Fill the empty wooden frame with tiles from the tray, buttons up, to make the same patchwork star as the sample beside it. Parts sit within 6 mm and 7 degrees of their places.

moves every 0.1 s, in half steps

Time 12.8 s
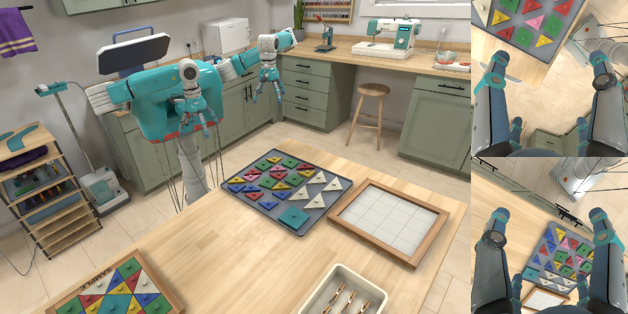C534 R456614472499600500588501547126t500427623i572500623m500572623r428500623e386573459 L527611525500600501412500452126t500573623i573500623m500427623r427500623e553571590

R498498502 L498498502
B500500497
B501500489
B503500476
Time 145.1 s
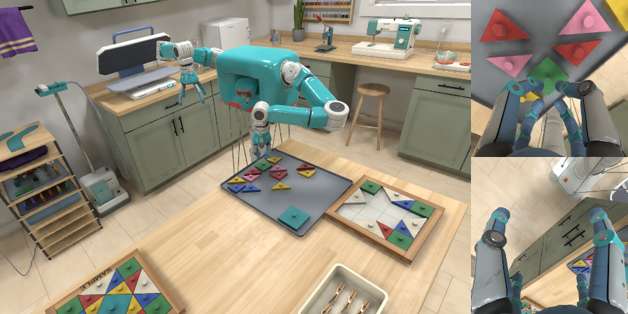C534 R440614548500600501572501431126t500427623i572500623m500572623r428500623e405573610 L516671501500600500424500435026t500520623i520500623m500480623r481500623e587624490

hold
L504512499
L508530497
L506538499
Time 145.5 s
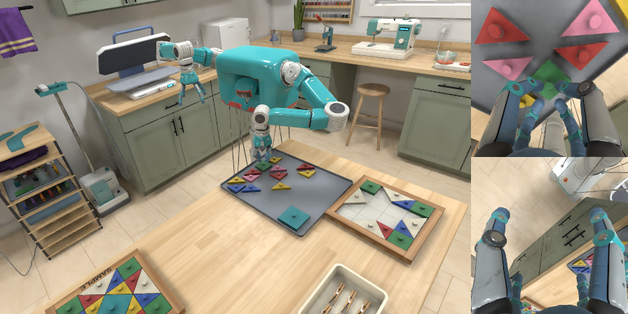C534 R440614548500600501572501431126t500427623i572500623m500572623r428500623e405573610 L517675500500600500424500435026t500520623i520500623m500480623r481500623e588625490

L502534502t500498500i498500500m500502500r502500500
L502526502t500495500i496500500m500504500r505500500
L500516500m500504500
L500510502t500495500i496500500m500505500r505500500
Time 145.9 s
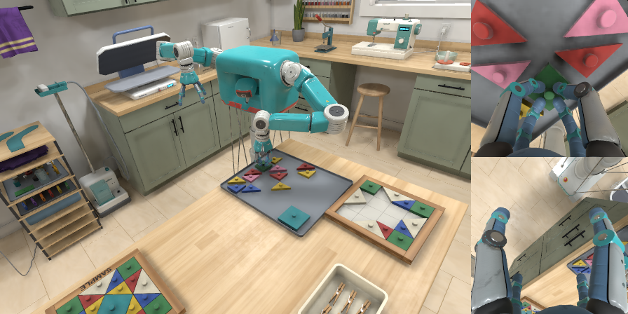C534 R440614548500600501572501431126t500427623i572500623m500572623r428500623e405573610 L517681500500600500424500435018t500515623i517500623m500483623r484500623e589628491

L502504502t500495500i496500500m500505500r505500500
Li496500500m500505500r504500500
Li496500500
L500490502t500497498i497500498m500503498r504500498
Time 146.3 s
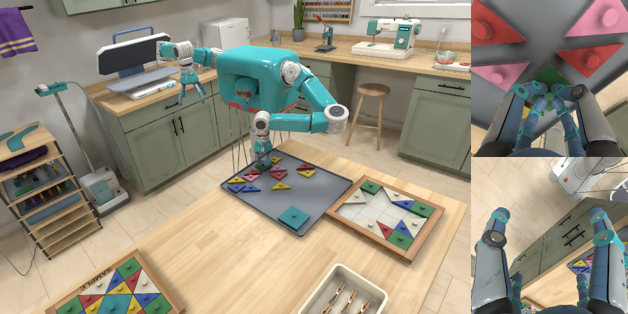C534 R440614548500600501572501431126t500427623i572500623m500572623r428500623e405573610 L517681501500600500424500435012t500513624i513500623m500487624r487500624e589628492

L502478502t500494496i493500496m500508495r509500495
L502462500t500491494i489500493m500512492r513500492
L502452500t500492495m500512493r512500493
L512452486500498500500t500493496i490500495m500511494r511500494
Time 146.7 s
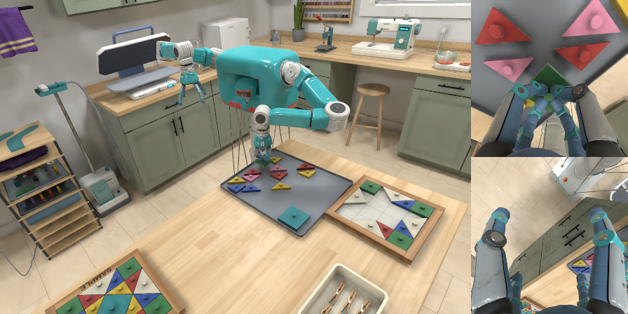C534 R440614548500600501572501431126t500427623i572500623m500572623r428500623e405573610 L517673500500600500424500434009t500511622i512500622m500488622r489500622e589625491

L527460467
L544470446
L558478432
L566486422
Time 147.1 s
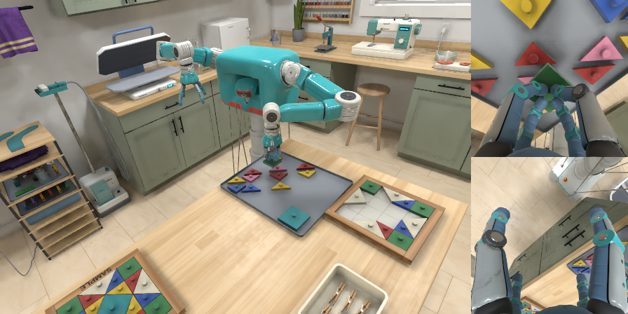C534 R440614548500600501572501431126t500427623i572500623m500572623r428500623e405573610 L527667487500600501425500434010t500511622i512500622m500488622r489500622e598615492

L570492418
L571496415498498500500
L571496415
L573496415
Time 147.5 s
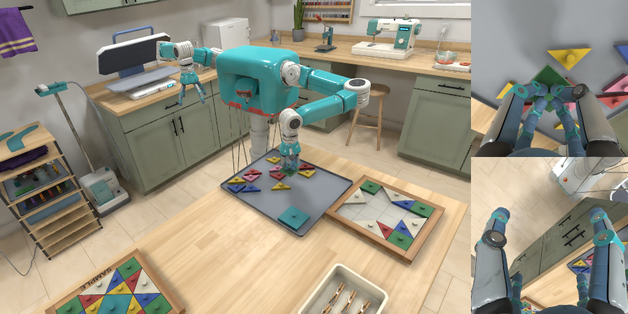C534 R440614548500600501572501431126t500427623i572500623m500572623r428500623e405573610 L543667469499600500426500433010t500511622i512500622m500488622r489500622e608605497

L573498415
L571498415
L571496415
L571498415
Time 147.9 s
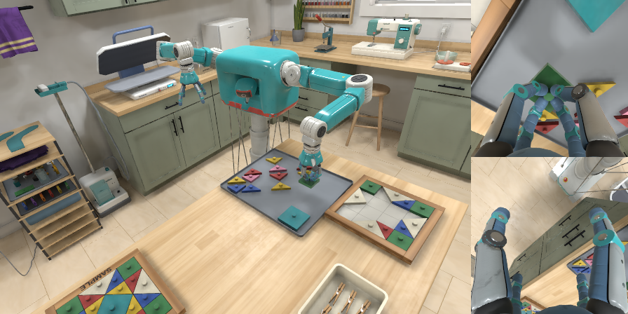C534 R440614548500600501572501431126t500427623i572500623m500572623r428500623e405573610 L559666449499600501426499433010t500511622i512500622m500488622r489500622e611602499

L572498417
L571498415
L571498415500498498500
L568504420
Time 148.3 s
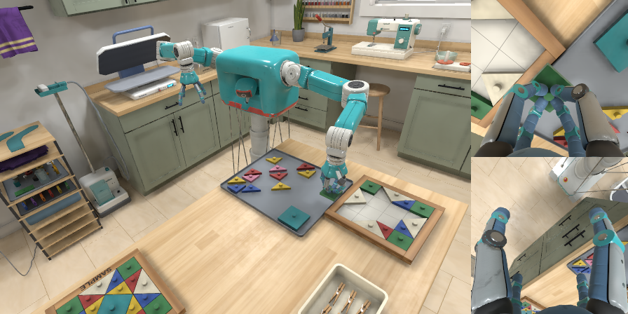C534 R440614548500600501572501431126t500427623i572500623m500572623r428500623e405573610 L574667431498600501426499433009t500511622i512500622m500488622r489500622e607607496

L561510427
L549514441
L536518460
L521520478
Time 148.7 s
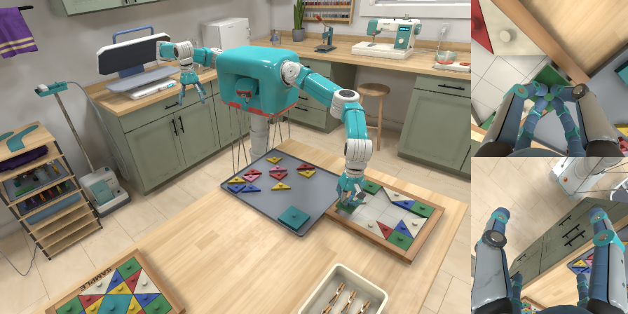C534 R440614548500600501572501431126t500427623i572500623m500572623r428500623e405573610 L583671419498600501426499432009t500511622i512500622m500488622r489500622e596612491

L507520495
L502512500
L502504502
hold
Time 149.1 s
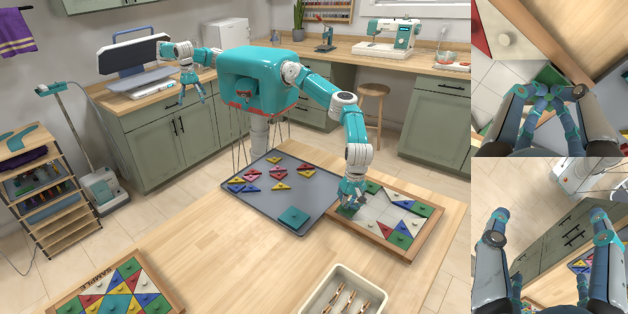C534 R440614548500600501572501431126t500427623i572500623m500572623r428500623e405573610 L584674419498600501426499433009t500511622i512500622m500488622r489500622e594614490

hold
hold
L500500502
L499504504498504500500
L499508504
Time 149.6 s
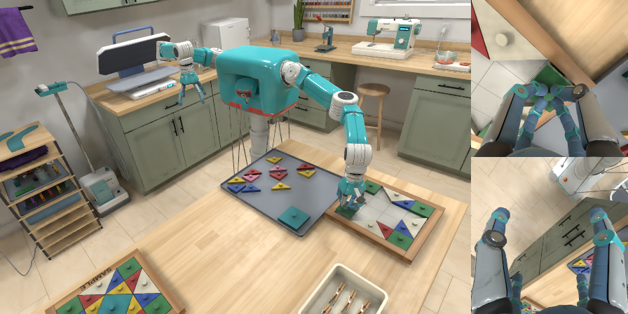C534 R440614548500600501572501431126t500427623i572500623m500572623r428500623e405573610 L583675419498600500425499434009t500511622i512500622m500488622r489500622e595614491

L500506502500502500500
L498508502
L500508502
L500508502
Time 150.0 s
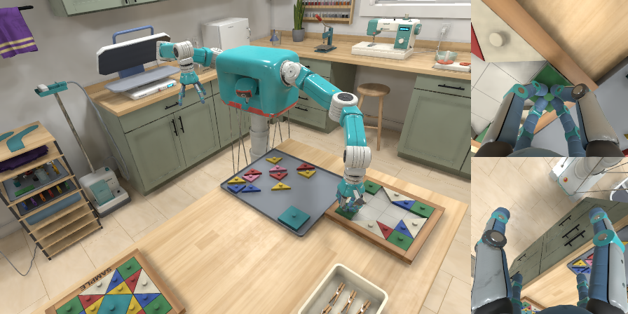C534 R440614548500600501572501431126t500427623i572500623m500572623r428500623e405573610 L583677419498600500425499434009t500511622i512500622m500488622r489500622e595615491

L500506502
L498506502
L498506502
L498506502
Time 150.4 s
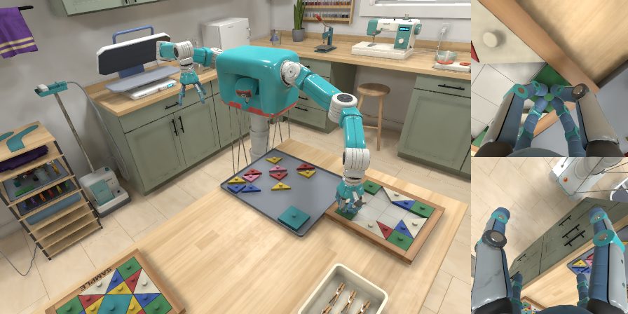C534 R440614548500600501572501431126t500427623i572500623m500572623r428500623e405573610 L583679420498600500425499434009t500511622i512500622m500488622r489500622e594616491

L500506502
L500506500
L500496502
hold
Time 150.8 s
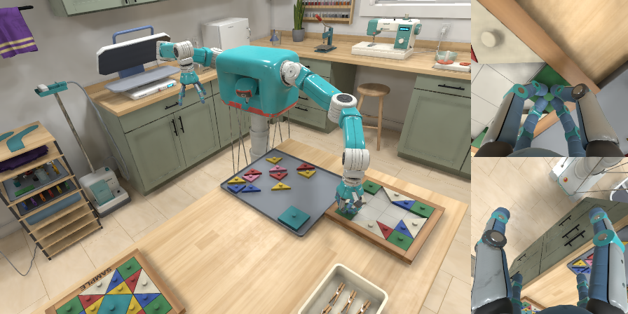C534 R440614548500600501572501431126t500427623i572500623m500572623r428500623e405573610 L583679420498600500425499434009t500511622i512500622m500488622r489500622e594617491

hold
hold
Lt500493497i490501495m501511495r510501495
Li490501495m501511495r510501495
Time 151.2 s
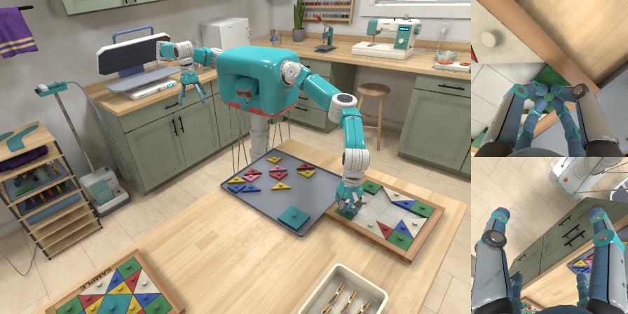C534 R440614548500600501572501431126t500427623i572500623m500572623r428500623e405573610 L583679420498600500425499434010t500511622i512500622m500488622r489500622e594617491

Lt500495498i493501497m501507497r507501497
Lt500499499i498500499m500502499r502500499
L500494500t500501500i501500500m500499500r499500500
L500492500t500502500i502500500m500498500r498500500
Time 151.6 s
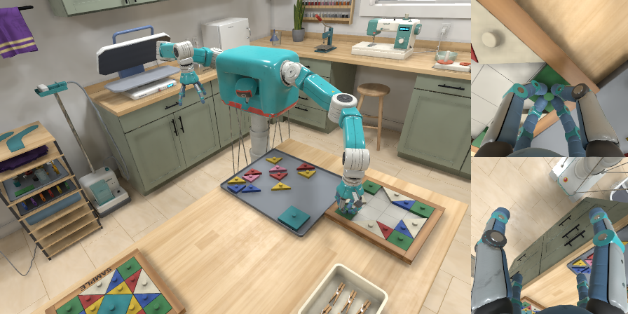C534 R440614548500600501572501431126t500427623i572500623m500572623r428500623e405573610 L583679420498600500425499434012t500513623i514500622m500487623r488500623e594617491

L500486502t500503500i503500500m500497500r497500500
L502476502t500504500i504500500m500496500r496500500
L497468505i503500500r496500500
L476460512t500503500i503500500m500497500r496500500
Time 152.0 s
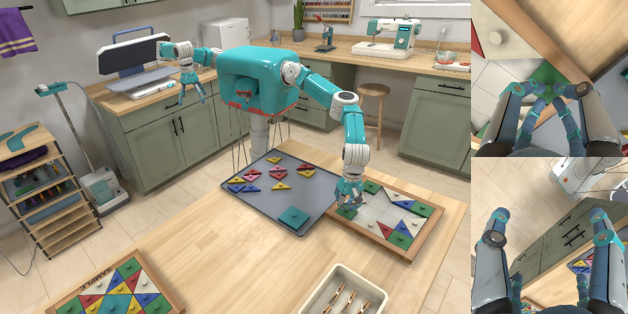C534 R440614548500600501572501431126t500427623i572500623m500572623r428500623e405573610 L581674420498600500425499434020t500517623i517500622m500483622r484500623e595614491

L455460522t500503500m500497500r496500500
L432468533i502500501
L415478540m500498501r498500501
L404486544
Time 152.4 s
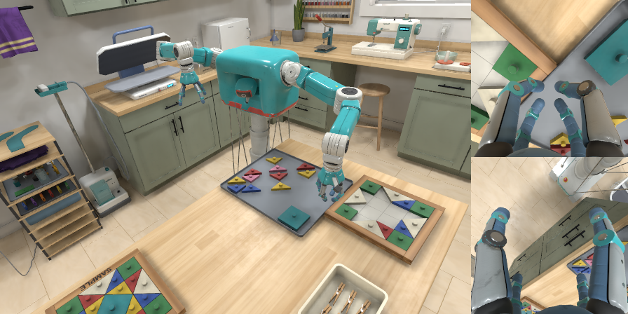C534 R440614548500600501572501431126t500427623i572500623m500572623r428500623e405573610 L566668428499600500425499434025t500519623i519500623m500481623r481500623e599611492

L398492547500500502500
L399496549
L400496547
L398496547
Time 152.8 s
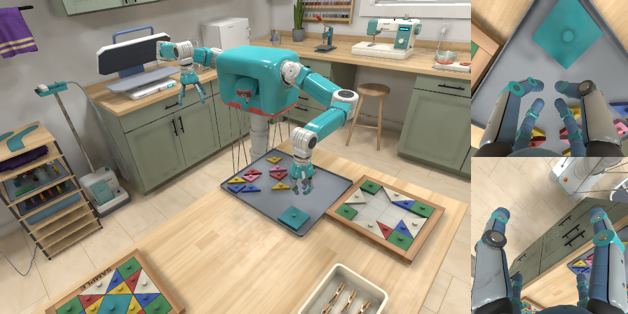C534 R440614548500600501572501431126t500427623i572500623m500572623r428500623e405573610 L543668438499600500425499434025t500519623i520500623m500480623r480500623e595613490

L399496549
L399496549
L399496549
L398496547
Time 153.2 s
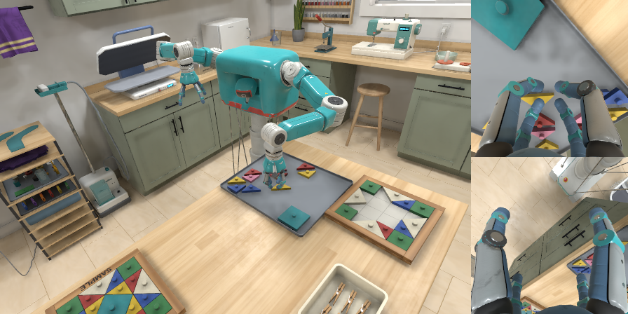C534 R440614548500600501572501431126t500427623i572500623m500572623r428500623e405573610 L520667448499600500425499434025t500519623i520500623m500480623r480500623e584617487

L400498547
L399498549
L401498549
L408502543
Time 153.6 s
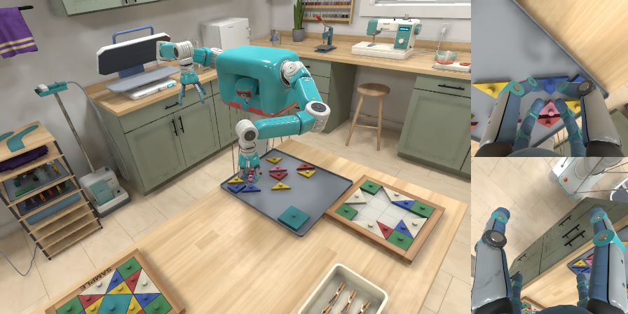C534 R440614548500600501572501431126t500427623i572500623m500572623r428500623e405573610 L498668458499600500425500434025t500519623i520500623m500480623r480500623e567620485

L419506540
L438510530
L459510521
L482504511
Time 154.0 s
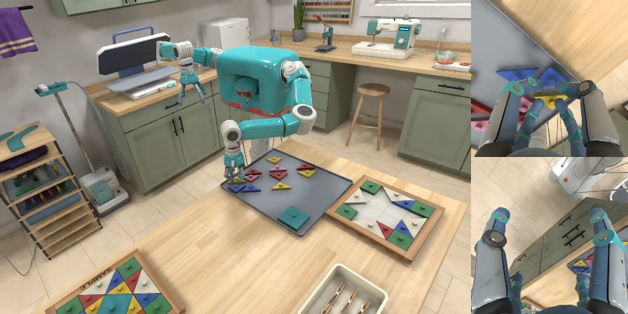C534 R440614548500600501572501431126t500427623i572500623m500572623r428500623e405573610 L486670464499600501425500434025t500519623i520500623m500480623r480500623e555623486

hold
hold
hold
L501516504498500498500
L501534504
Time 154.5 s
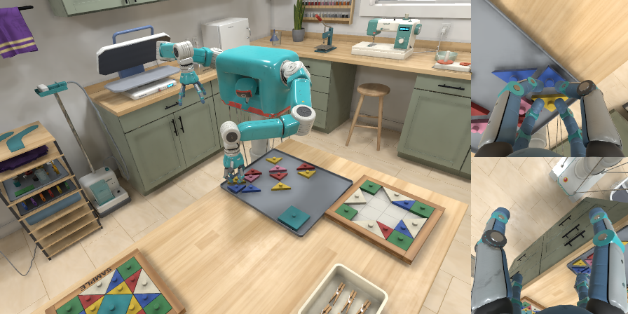C534 R440614548500600501572501431126t500427623i572500623m500572623r428500623e405573610 L485673465500600500425500434025t500519623i520500623m500480623r480500623e554623486

L501538504500500498500
L502532502t500497501i496500500m500505500r505500500e497522507
L502524502t500496501i495500500m500506500r506500500
L502516502i495500500
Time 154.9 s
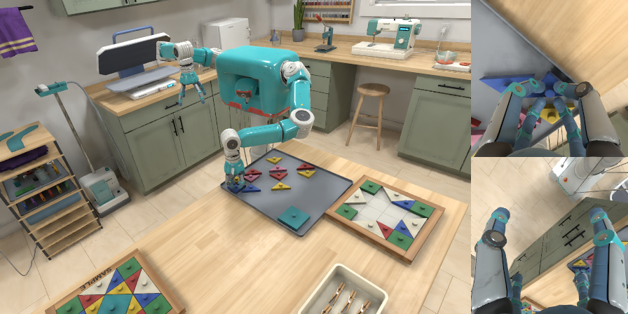C534 R440614548500600501572501431126t500427623i572500623m500572623r428500623e405573610 L486680465501600500425500434019t500516624i516500623m500484624r484500624e554628488

L500506502t500494500i494500500m500506500r506500500
L500502502t500498499i497500499m500503499r503500499
Lt500494497i492500496m500508496r508500496
Lt500491495i488500493m500512493r513500493
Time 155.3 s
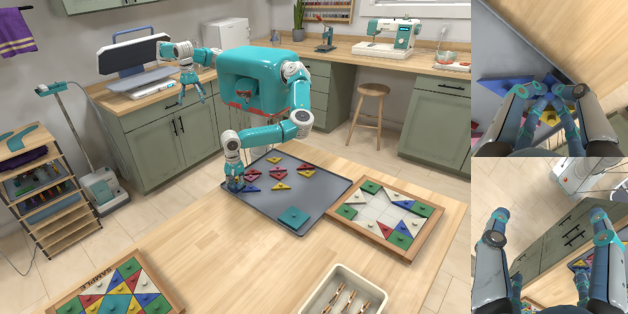C534 R440614548500600501572501431126t500427623i572500623m500572623r428500623e405573610 L485681465501600500425500434011t500513623i513500623m500488623r488500623e554628488

L502486500t500490495i487500493m500513493r514500493
L502472502
L500458502t500492496r512500494
L504452501500498500500
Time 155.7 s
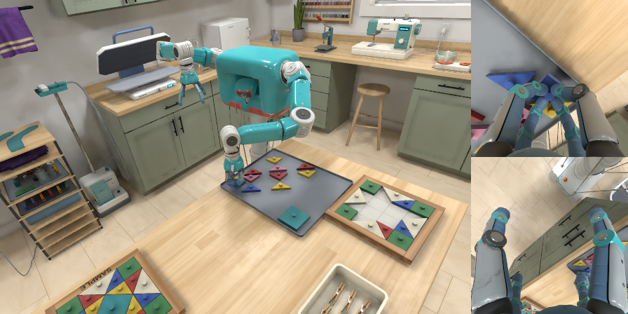C534 R440614548500600501572501431126t500427623i572500623m500572623r428500623e405573610 L486675465501600500425500434009t500512622i512500622m500489622r489500623e554626487

L524454496500490500500i488500494
L545460491500480500500
L571470486500472500500
L589478484500466502500
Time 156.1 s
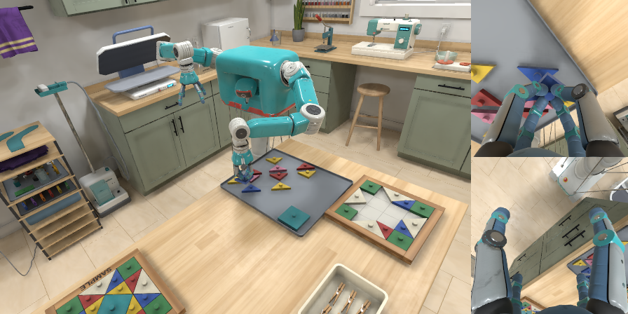C534 R440614548500600501572501431126t500427623i572500623m500572623r428500623e405573610 L497668462501600499437500422009t500512622i512500622m500489622r489500623e563622486

L598488482500464500500
L604494479502466500500
L606496479502466500500
L606496479500466500500
